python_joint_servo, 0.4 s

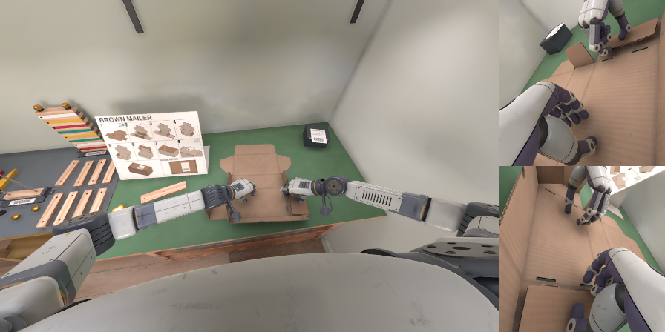R joints 20 64 -61 102 91 -22 -49, 409 -240 13, 7 12 -99, 51 85 14, 18, tips 16 23 108, 17 69 108, 6 43 74, -10 40 66, -21 39 60. L joints 42 28 -87 98 23 -31 29, 438 -54 22, 11 -18 -98, -51 84 -21, 28, tips 18 -27 124, 21 -69 125, 4 -70 126, -12 -70 122, -28 -72 109. Torso joints 773. Base. Head -9 54. Camera 120 -10 704, 58 -9 -81, -15 -99 0
right.servo_j([0.343, 1.125, -1.062, 1.789, 1.592, -0.391, -0.857])
right.gripper.move(0.018)
right.move_thumb(0.016, 0.023, 0.108)
right.move_index(0.017, 0.069, 0.108)
right.move_middle(0.006, 0.043, 0.074)
right.move_ring(-0.010, 0.040, 0.066)
right.move_little(-0.021, 0.039, 0.060)
left.servo_j([0.736, 0.492, -1.516, 1.707, 0.400, -0.543, 0.509])
left.gripper.move(0.028)
left.move_thumb(0.018, -0.027, 0.124)
left.move_index(0.021, -0.069, 0.125)
left.move_middle(0.004, -0.070, 0.126)
left.move_ring(-0.012, -0.070, 0.122)
left.move_little(-0.028, -0.072, 0.109)
torso.move(0.773)
base.move(0.000, 0.000, 0.000)
head.move(-0.150, 0.950)

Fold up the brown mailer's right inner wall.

right.servo_j([0.337, 1.111, -1.060, 1.767, 1.608, -0.390, -0.884])
right.gripper.move(0.017)
right.move_thumb(0.017, 0.024, 0.107)
right.move_middle(0.006, 0.044, 0.074)
right.move_ring(-0.010, 0.040, 0.065)
left.servo_j([0.720, 0.488, -1.515, 1.685, 0.385, -0.524, 0.510])
left.gripper.move(0.037)
left.move_thumb(0.015, -0.017, 0.125)
left.move_index(0.021, -0.070, 0.126)
left.move_ring(-0.012, -0.071, 0.122)
left.move_little(-0.028, -0.071, 0.109)
head.move(-0.149, 0.948)
